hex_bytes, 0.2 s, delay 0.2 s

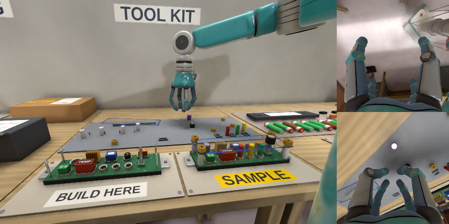R 51 137 505, -1 100 0, 19 0 -98, 27, tips 0 -20 123, 20 0 123, 0 20 123, -20 0 123. L -446 -90 -215, 0 100 0, 70 0 72, 126, tips 0 73 123, 73 0 123, 0 -73 123, -73 0 123. Base. Head -46 17. Camera 1058, 0 29 96, 100 0 0

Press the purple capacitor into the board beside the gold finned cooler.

888776808800800800C8B800800800800800800800800800800800800800800800800800800000800800800800800800800800800800800800800800800800800
